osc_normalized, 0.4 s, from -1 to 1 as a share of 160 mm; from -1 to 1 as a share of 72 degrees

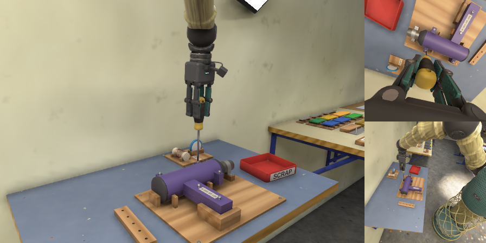R 628 -556 228, 3 -2 -100, 40 92 -1, 31. Base. Camera 344 240 411, 38 -89 -25, -92 -39 1

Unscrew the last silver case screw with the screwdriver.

[0.005, 0.001, -0.038, 0.000, 0.000, 0.000, 0.61, 0.000, 0.000, 0.000]
